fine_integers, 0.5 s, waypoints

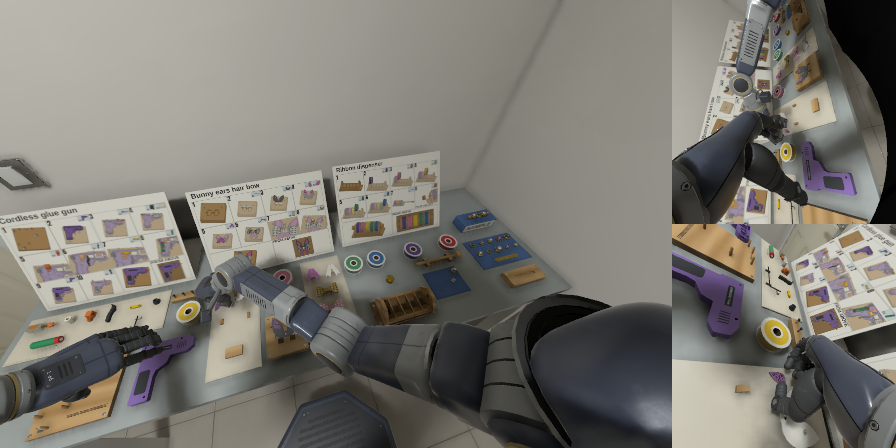R 496 254 11, 2 3 -100, 46 89 3, 11, tips 18 29 106, 18 66 108, 6 43 74, -10 40 66, -22 39 60. L 310 354 179, 27 17 -95, -43 90 4, 96, tips 15 12 123, 21 -106 124, 4 -106 125, -13 -107 122, -28 -104 102. Base. Camera 110 -19 688, 66 -18 -73, -26 -96 0
49639,25356,1088,7398,30417,494,1098,1756,2860,10647,1770,6571,10758,641,4346,7418,-995,4023,6571,-2156,3915,5955,30992,35367,17873,-6233,27649,1560,9600,1503,1200,12308,2109,-10566,12423,399,-10619,12530,-1253,-10690,12154,-2813,-10437,10222,0,0,0

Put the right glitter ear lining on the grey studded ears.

49611,25403,-112,7341,30422,526,371,1756,3310,10647,1822,5926,10763,641,4374,7480,-1003,4031,6510,-2132,3915,5956,30979,35359,17872,-6232,27648,1565,9600,1501,1195,12310,2112,-10562,12425,399,-10616,12531,-1257,-10692,12153,-2816,-10435,10224,-5,4,-1
